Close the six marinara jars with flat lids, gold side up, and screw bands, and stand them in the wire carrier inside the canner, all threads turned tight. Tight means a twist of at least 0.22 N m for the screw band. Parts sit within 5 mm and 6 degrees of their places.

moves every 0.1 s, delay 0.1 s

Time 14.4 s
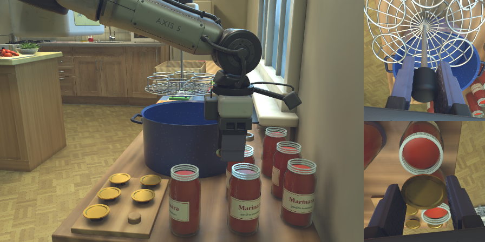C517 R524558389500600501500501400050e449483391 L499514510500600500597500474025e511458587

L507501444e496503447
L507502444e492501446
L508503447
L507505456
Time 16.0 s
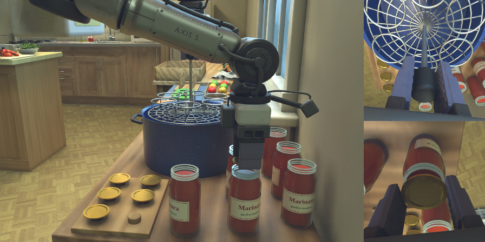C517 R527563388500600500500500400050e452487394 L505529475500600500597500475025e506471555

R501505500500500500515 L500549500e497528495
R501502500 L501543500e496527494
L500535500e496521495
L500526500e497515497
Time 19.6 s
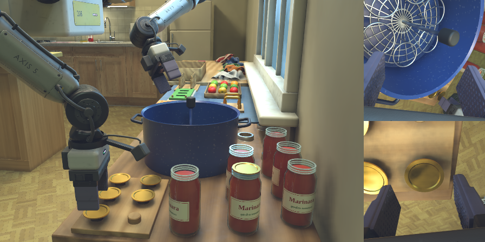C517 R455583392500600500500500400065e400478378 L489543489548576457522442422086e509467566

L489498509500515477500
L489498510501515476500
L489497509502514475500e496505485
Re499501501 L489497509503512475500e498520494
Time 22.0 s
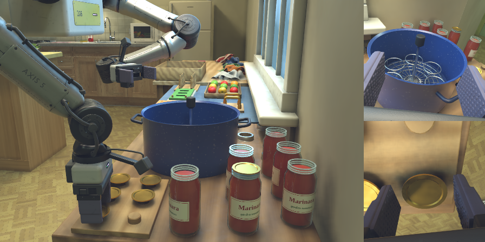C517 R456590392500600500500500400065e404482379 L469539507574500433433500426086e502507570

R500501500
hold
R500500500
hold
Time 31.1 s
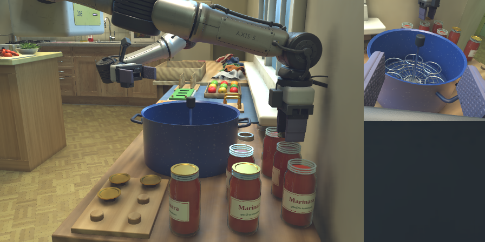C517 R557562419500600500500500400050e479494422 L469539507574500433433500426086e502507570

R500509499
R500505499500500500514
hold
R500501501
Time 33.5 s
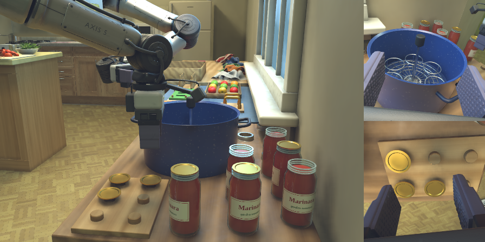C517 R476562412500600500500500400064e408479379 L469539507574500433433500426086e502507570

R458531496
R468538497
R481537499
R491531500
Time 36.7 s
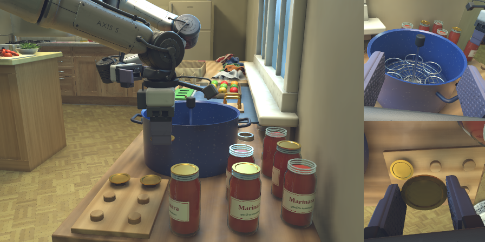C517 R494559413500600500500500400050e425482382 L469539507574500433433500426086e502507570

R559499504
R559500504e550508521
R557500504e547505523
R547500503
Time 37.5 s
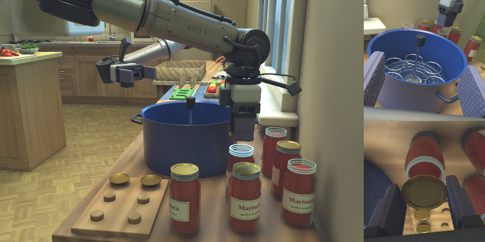C517 R530558415500600500500500400050e454487395 L469539507574500433433500426086e502507570

hold
hold
hold
R501507500
R502513500
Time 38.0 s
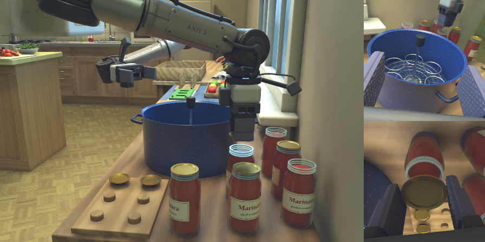C517 R530559415500600500500500400050e454488396 L469539507574500433433500426086e502507570

R502514500
R501511500499500500500
R500508500
R500505500500500500515
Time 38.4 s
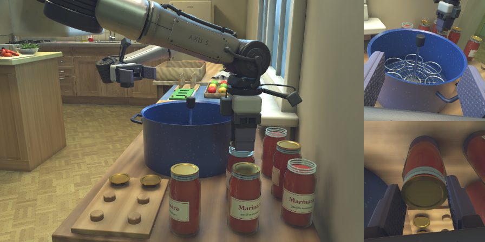C517 R530564415500600499500499400050e455490397 L469539507574500433433500426086e502507570

hold
R500501500
hold
hold
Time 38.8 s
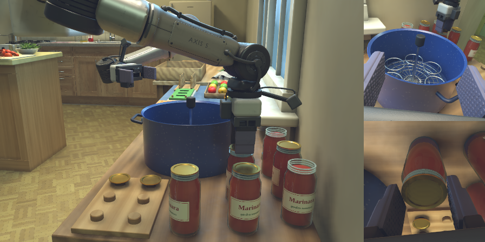C517 R530565415500600500500500400060e455491397 L469539507574500433433500426086e502507570

hold
R498498501
R491492502
R481486504
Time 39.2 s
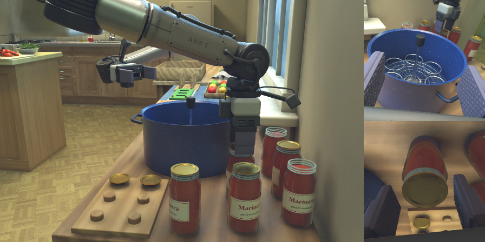C517 R528564415500600500500500400065e454490396 L469539507574500433433500426086e502507570

R465486506
R451490510e466488478
R445496512e463488479
R445500512
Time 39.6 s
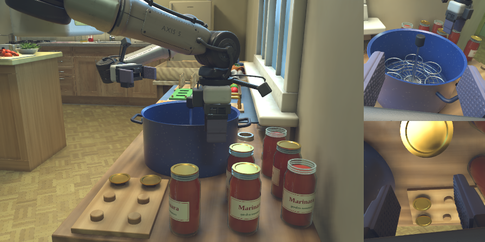C517 R510559419501600499500499400065e440485387 L469539507574500433433500426086e502507570

R447505512
R449510511
R455518510
R463525508
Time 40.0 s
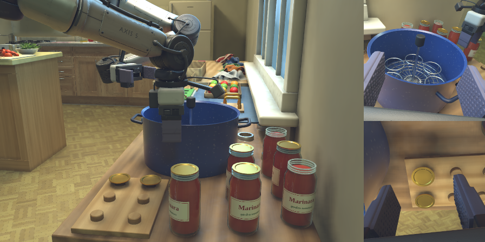C517 R488563424500600499500499400065e426485382 L469539507574500433433500426086e502507570

R474533506
R482537504
R490535503
R495529501
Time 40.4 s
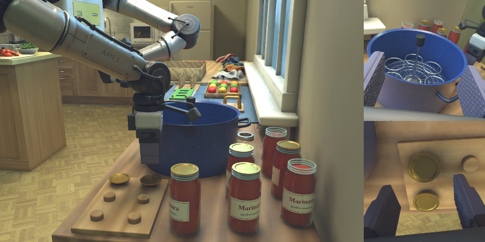C517 R479578426500600500500500400065e424490383 L469539507574500433433500426086e502507570

R498516500e506505503
R500505500
hold
hold
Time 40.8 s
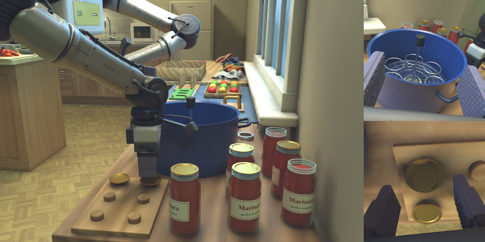C517 R479583426500600500500500400065e426491384 L469539507574500433433500426086e502507570

R501507500
R502513500
R501514500
R500512500
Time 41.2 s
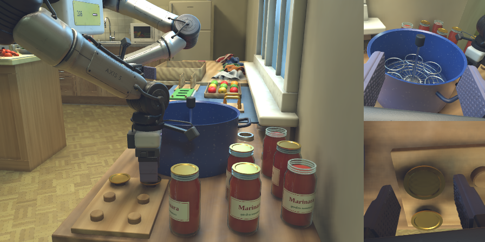C517 R479587426500600500500500400065e428493385 L469539507574500433433500426086e502507570

R500509500
R500506500500500500481
R500503500
hold
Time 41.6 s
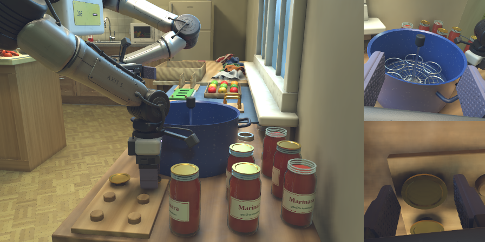C517 R479590426500600500500500400061e428495385 L469539507574500433433500426086e502507570

hold
hold
hold
R500497500
R501484500500500500495
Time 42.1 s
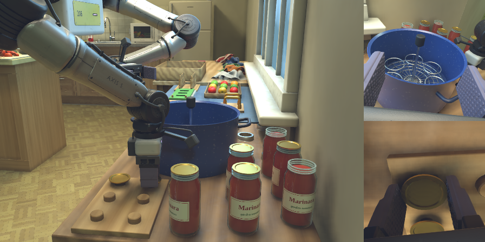C517 R479590426500600500500500400050e428495385 L469539507574500433433500426086e502507570

R502468500
R505454500
R509446502
R518446505e503480497
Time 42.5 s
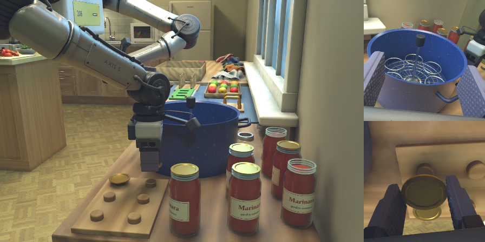C517 R481574427500600500500500400050e424487382 L469539507574500433433500426086e502507570

R527452507
R538466510
R545481512
R553493514
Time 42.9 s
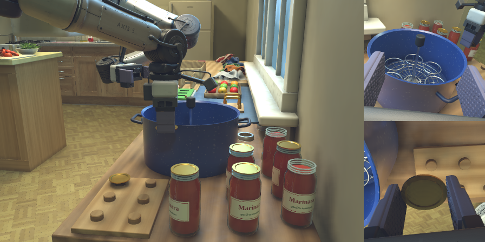C517 R494556430500600500500500400050e434484385 L469539507574500433433500426086e502507570

R557498516500500500500
R560500516e549505527
R559500515
R559501515
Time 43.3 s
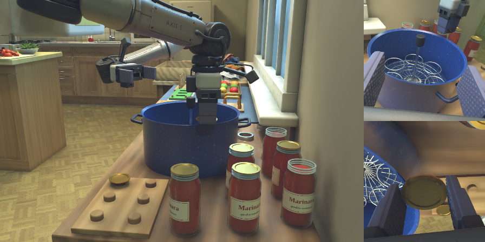C517 R519555436499600500500500400050e455487396 L469539507574500433433500426086e502507570

R559502516
R559503516
R557503515
R546506511e533504543
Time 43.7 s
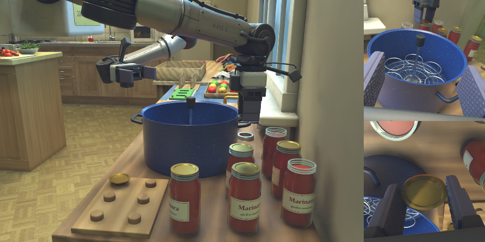C517 R545556443499600500500500400050e474490415 L469539507574500433433500426086e502507570

R533508508e525504536
R517506504e514503521
R505503501
R500501498
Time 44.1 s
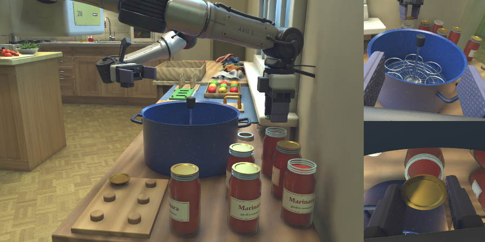C517 R557558447499600500500500400050e481491425 L469539507574500433433500426086e502507570

hold
hold
hold
R501507500
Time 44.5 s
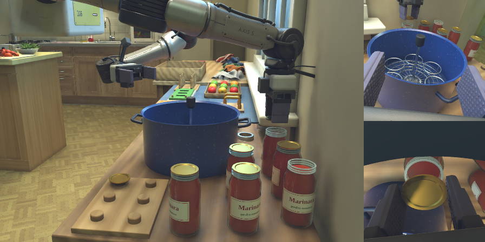C517 R557558446500600500500500400050e481491425 L469539507574500433433500426086e502507570

R502513500
R502515500
R501512501
R500508500
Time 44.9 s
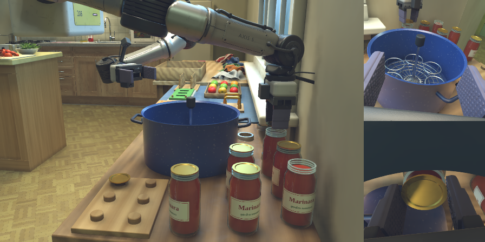C517 R557563446500600500500500400050e481494427 L469539507574500433433500426086e502507570

R500505499500500500515
hold
hold
hold
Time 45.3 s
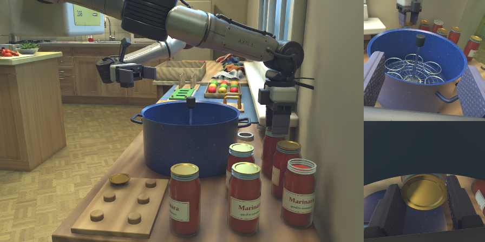C517 R557565446500600500500500400054e481495428 L469539507574500433433500426086e502507570

hold
hold
R500498502500500500506
R498488508
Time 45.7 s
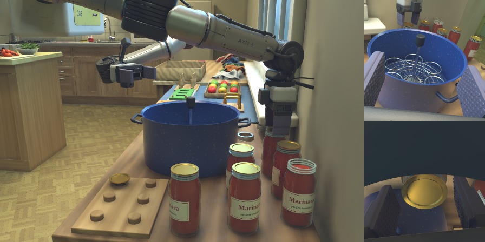C517 R557565446500600500500500400069e481495428 L469539507574500433433500426086e502507570

R495477516
R489475532
R483480548500499500500e502489498
R480487557500497500500e505492505
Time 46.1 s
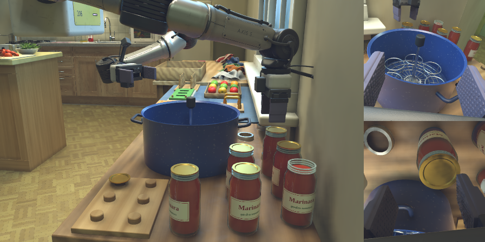C517 R553555460500600500501500400071e481490425 L469539507574500433433500426086e502507570

R480493558500497500500e508498512
R481497559500497500500e509501517
R480499559501497501500e510502521
R480499559501497501500e511504525
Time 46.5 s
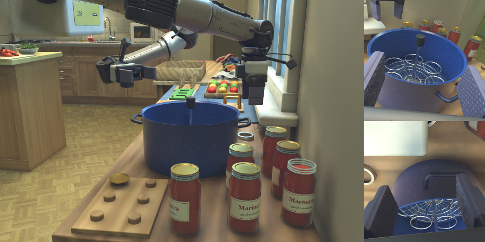C517 R546553482500600500505500400071e485490432 L469539507574500433433500426086e502507570

R480501558e511504528
R481505556500498500500
R482512552500497500500
R485528541500497500500
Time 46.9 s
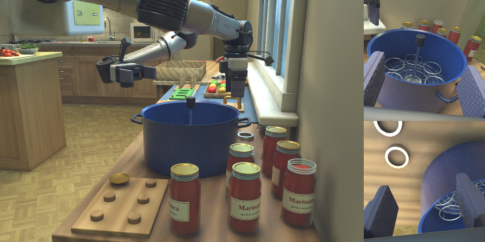C517 R537555507500600500508500400071e489493445 L469539507574500433433500426086e502507570

R490544529500497500500
R495554515e496528523
R498557506501498500500e494528519
R500549501
